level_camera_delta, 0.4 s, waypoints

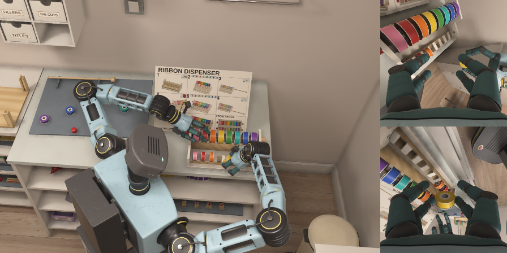R 196 1393 968, -30 87 39, -59 15 -79, 50, tips 19 -33 131, 19 33 131, -19 29 132, -19 -23 132. L 71 1357 1068, 72 69 -9, 57 -66 -48, 53, tips 19 34 131, 19 -34 131, -19 -34 131, -19 34 131. Base. Camera 1544, 2 77 64, 100 -2 0

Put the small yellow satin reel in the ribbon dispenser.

R488508544493471472501t500500500m500488497r500514496 L404522576498489521499i500501500r500500500 B500500500
